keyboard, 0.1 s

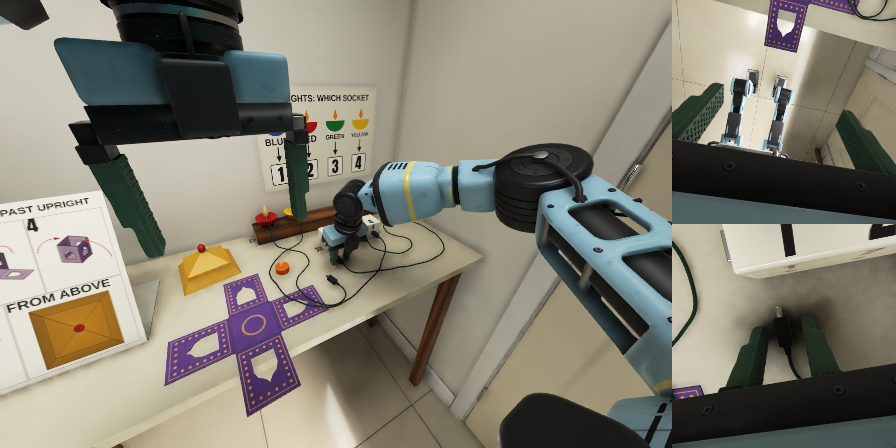R 11 407 507, -13 97 21, 86 0 52, 34. L -91 98 175, 0 100 0, 88 0 48, 110. Base. Camera 1203, 0 50 86, 100 0 0

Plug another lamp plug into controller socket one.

R> x34
